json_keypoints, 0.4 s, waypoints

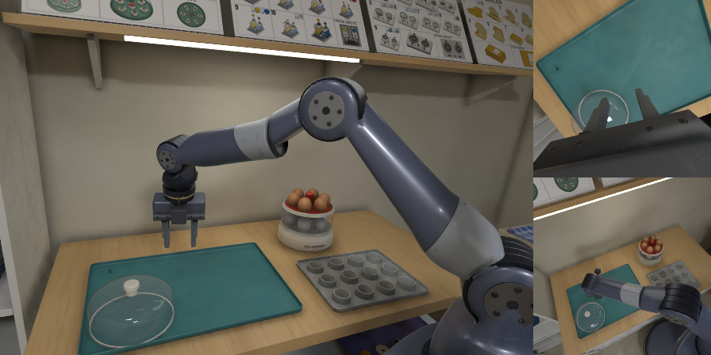R 624 263 148, 14 -7 -99, -44 -90 0, 49. Base. Camera -58 563 540, 75 -60 -29, -61 -79 7
{"arm": {"points": [607.3, 271.5, 266.1, 639.3, 293.8, 147.5, 608.6, 232.1, 147.6]}, "base": [0.0, 0.0, 0.000]}

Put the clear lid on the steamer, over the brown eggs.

{"arm": {"points": [584.2, 384.8, 241.8, 612.0, 410.1, 122.8, 583.8, 347.2, 122.8]}}
